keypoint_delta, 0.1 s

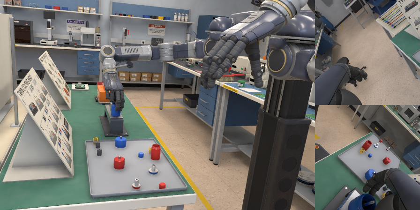R -151 337 1189, 0 100 -1, 44 -1 -90, 46, tips 15 16 124, 24 77 125, 6 78 125, -10 40 66, -22 39 60. L 155 87 552, 0 100 0, 96 0 27, 96, tips 15 12 123, 21 -106 124, 4 -106 125, -13 -107 122, -28 -104 102. Base. Camera 1314, 2 26 97, 100 -8 0

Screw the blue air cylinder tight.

R499500500503501496498501505t500504500i500496500m500496500r500501499l500500500 L500500500499500500499500500 B500500500
